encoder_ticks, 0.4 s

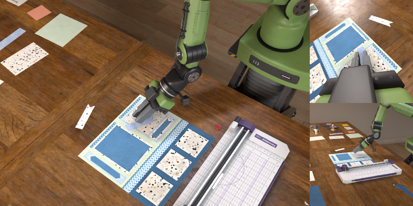R joints 38 64 23 113 21 -43 1, 494 -228 36, 65 -37 -67, -50 -87 -1, 12. Torso joints 196. Camera 984 236 957, -48 -39 -79, -61 79 -2
2479,2771,2308,3331,2283,1558,2057,12,196

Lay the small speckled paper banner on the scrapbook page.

2614,2758,2268,3199,2013,1718,1758,12,196
